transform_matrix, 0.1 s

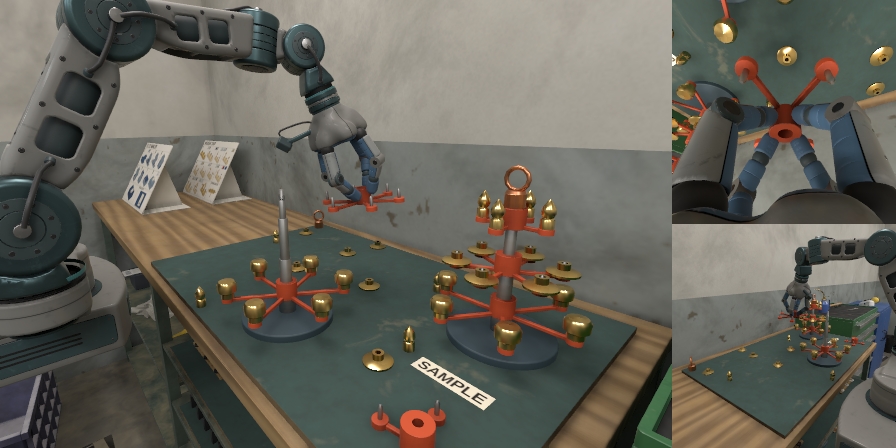R 558 -233 221, 34 -20 -92, 91 31 27, 28, tips 0 -23 156, 25 0 157, 0 25 157, -22 0 157. Base. Camera 87 -739 339, 61 75 -26, 78 -63 -1
matrix: -0.231 0.911 0.343 0.558 0.928 0.312 -0.204 -0.233 -0.293 0.271 -0.917 0.221; gripper: 0.028; thumb: 0.000 -0.023 0.156; index: 0.025 0.000 0.157; middle: 0.000 0.025 0.157; ring: -0.022 0.000 0.157
base: 0.000 0.000 0.000

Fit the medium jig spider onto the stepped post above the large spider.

matrix: -0.233 0.913 0.335 0.521 0.929 0.311 -0.200 -0.232 -0.287 0.265 -0.921 0.263; gripper: 0.013; thumb: 0.000 -0.004 0.146; index: -0.006 0.000 0.139; middle: 0.000 -0.006 0.139; ring: 0.009 0.000 0.138
